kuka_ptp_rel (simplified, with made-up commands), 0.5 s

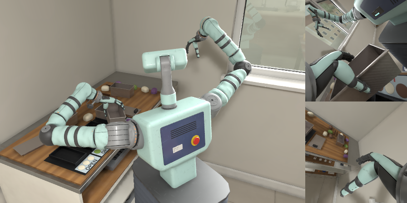R joints -52 110 116 100 149 -128 74, 364 -394 403, 0 0 -100, 100 0 0, 81, tips 13 -10 103, 18 89 104, 3 90 105. L joints 69 63 -39 112 146 -82 -24, 416 93 157, -2 -26 -97, 28 93 -25, 81, tips 12 8 103, 18 -91 103, 4 -87 106. Torso joints 196. Base. Camera -684 585 849, 73 -49 -47, -56 -83 -1

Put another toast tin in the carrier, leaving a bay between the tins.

L: GRIP(69.8)
L: SET_thumb({thumb_x 1.2, thumb_y 1.1, thumb_z 0.0})
SET_base({forward 1.7, left -18.6, turn_left 18.21})
